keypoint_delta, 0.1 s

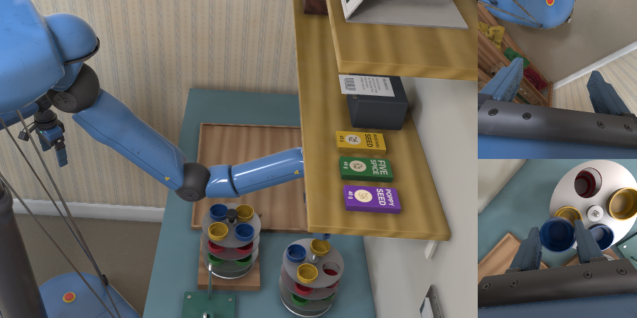R 265 1033 939, 17 98 -12, -54 -1 -84, 48. L -551 1179 1357, 1 100 0, -70 0 72, 94. Base. Camera 2085, 3 65 76, 100 -5 0

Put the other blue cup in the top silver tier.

R512504452495501498507501505 B500500500
